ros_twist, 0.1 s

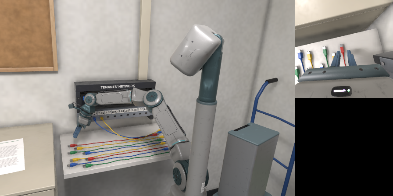R 718 198 69, 17 39 -90, 91 -41 0, 22. Base. Camera -416 627 660, 74 -61 -30, -62 -78 5

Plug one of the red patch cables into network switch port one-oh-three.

twist: {linear: {x: 0.000, y: 0.009, z: -0.061}, angular: {x: 0.00, y: 0.01, z: 0.11}}
gripper: {position: 0.022}
cmd_vel: {linear: {x: 0.000, y: 0.000}, angular: {z: 0.00}}
